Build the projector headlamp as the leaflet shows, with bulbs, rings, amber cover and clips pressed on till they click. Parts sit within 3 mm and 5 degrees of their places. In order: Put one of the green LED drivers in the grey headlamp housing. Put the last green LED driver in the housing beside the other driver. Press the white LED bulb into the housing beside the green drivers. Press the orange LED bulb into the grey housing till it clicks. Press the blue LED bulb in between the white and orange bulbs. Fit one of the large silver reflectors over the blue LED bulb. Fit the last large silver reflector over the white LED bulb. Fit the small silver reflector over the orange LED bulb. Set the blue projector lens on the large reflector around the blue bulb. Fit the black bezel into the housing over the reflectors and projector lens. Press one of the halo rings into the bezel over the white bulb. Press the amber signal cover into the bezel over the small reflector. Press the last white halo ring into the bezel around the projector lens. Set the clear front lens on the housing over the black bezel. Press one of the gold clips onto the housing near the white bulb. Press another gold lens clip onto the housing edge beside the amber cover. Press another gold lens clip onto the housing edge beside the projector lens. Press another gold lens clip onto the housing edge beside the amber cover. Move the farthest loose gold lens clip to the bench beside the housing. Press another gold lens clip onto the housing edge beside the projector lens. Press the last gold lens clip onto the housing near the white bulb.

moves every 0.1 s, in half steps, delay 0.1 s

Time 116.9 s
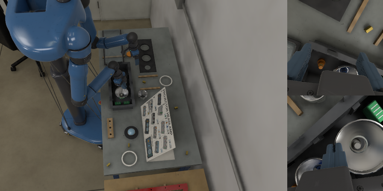C559 R485876491532594487461500408003e416828437 L502856542510599498538494408086e425830559

hold
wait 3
L499500501
hold
hold
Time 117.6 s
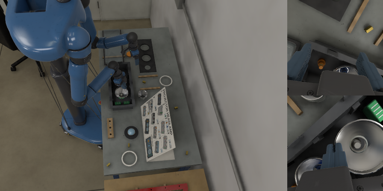C559 R484876491532594487461500408003e416828436 L502857542510599498538494408086e425830559

hold
R500502500
R499506501501498499500
R497508500504498499500
R496510501506498497500
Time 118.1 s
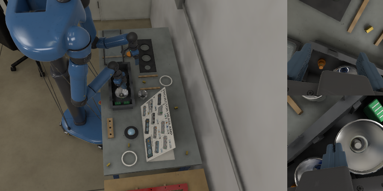C559 R484878491532594489462502408003e415827436 L502857542510599498538494408086e425830559

R499510501
R500508500
R500508500
R500508500
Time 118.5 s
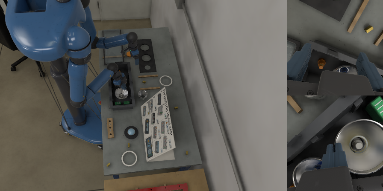C559 R484879491533594490462504407003e414827435 L502856542510599498538494408086e425830559

R500508500
R500508500
R499508499
R500508500
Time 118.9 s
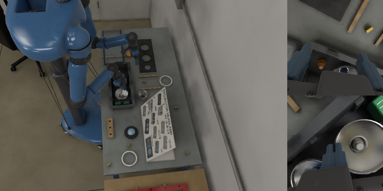C559 R484882491533594490462504407003e414827435 L502856542510599498538494408086e425830559

R500508500
R500508500
hold
hold
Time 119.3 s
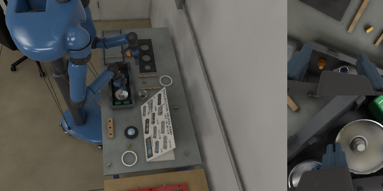C559 R484883491533594490462504407003e414827435 L502856542510599498538494408086e425830559

R499502499500500500511
hold
hold
hold
hold
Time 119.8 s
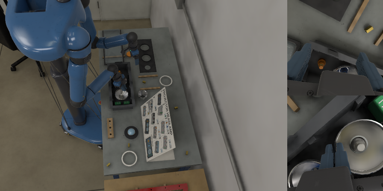C559 R484884491534594490462504407014e414827434 L502857542510599498538494408086e425830559

R500498500
R500494500 L500500497
R503476497 L505508479
R507460493501498501540 L512516457500500503500
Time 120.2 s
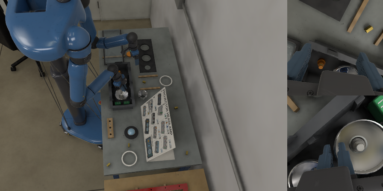C559 R484882491533594490462503407014e414827435 L502857541510599498538494408086e425830559

R519456477501494504540 L519524434501500504500
R533460459500492506540 L524530419501500504500
R544466441501490507540 L524534413500500506500
R550470427502486509540 L525534412
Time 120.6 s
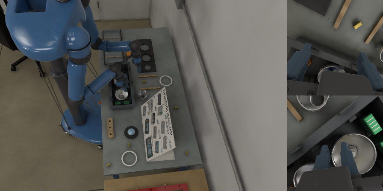C559 R491873482530595493468503405037e410827439 L507864524507600499538496408086e433829554

R549476417502484511533 L525532412500500503500
R544484414502484511500 L524532413501500504500
R538492411499482511500 L525534412500500506500
R533500405499482511500 L525534412498500504500
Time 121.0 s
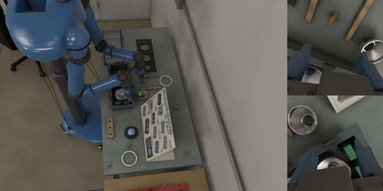C559 R500869464522598498480503402070e410828451 L513871505503600500538498408086e443825545

R526512404499482511500 L525532412500500503500
R517522403499484511500 L525530415500500503500
R507530404498484513500 L520524430500500503500
R502532404498484513500 L514518450500500503500
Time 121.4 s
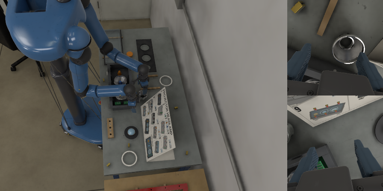C559 R504873442514599501492502400070e419830456 L518878487500600500538500408086e453818534

R495532405497482511500 L507510475
R489530405497484511500 L502502493
R482530406497484511500
R479528408497484511500
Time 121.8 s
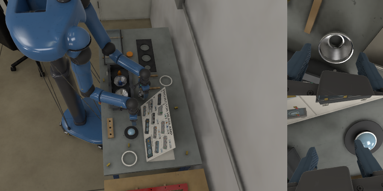C559 R502880421505600502505502400070e428831455 L519879483500600500538500408086e455816532

R479524424495488510500
R483518445495492507500
R490510471498494504500
R498502491
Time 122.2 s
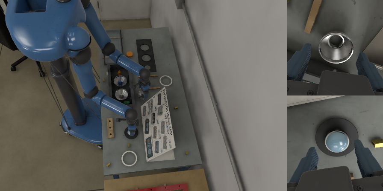C559 R499883409500600501512500401070e432831453 L519879483500600500538500408086e455816532

R500500500499500501500
hold
L500502500
L500512497
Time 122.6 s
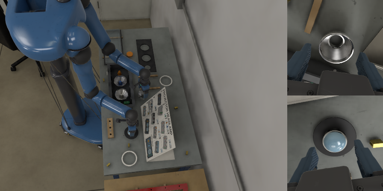C559 R499884409500600500512500401070e433830453 L519879483500600500538500408086e455816532

L502522496
L500526497
L500524500
hold
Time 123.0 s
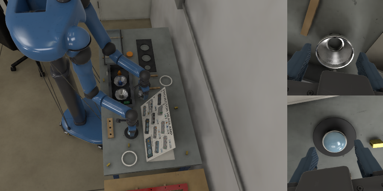C559 R499884409500600500512500401070e433831453 L519885483500600500538500408086e456816531

L499502501
hold
L500500500500500500460
L500500500500500500460
L500500500500500500460
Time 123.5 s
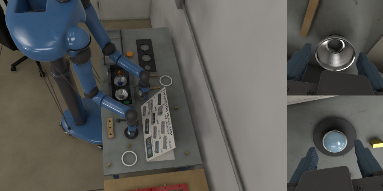C559 R499884409500600500512500401070e433830453 L519885483500600500538500408086e456816531

hold
L500500500500500500460
L500498500500500500460
L500498500500500500490
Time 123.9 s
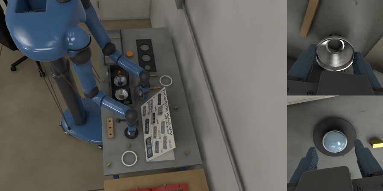C559 R499884409500600500512500401070e433830453 L519885483500600500538500408070e456816531

L500500500500500500490
L500500500500500500490
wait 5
L496474501
L491448502500498500500
L476430506500494500500
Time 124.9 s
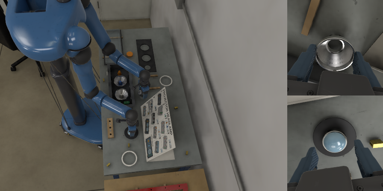C559 R499884409500600500512500401070e433831453 L519881483500600500538500408070e456816531

L458422511500488500500
L448430517500486500500
L442444523501484501500
L431466531501478501500
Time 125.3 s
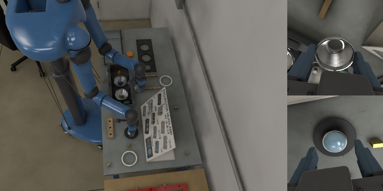C559 R499884409500600500512500401070e433830453 L509866486501600499546499411070e449820535

L420486540501474501500
L417498551501470501500
L419502560501468501500
L426506570499468501500
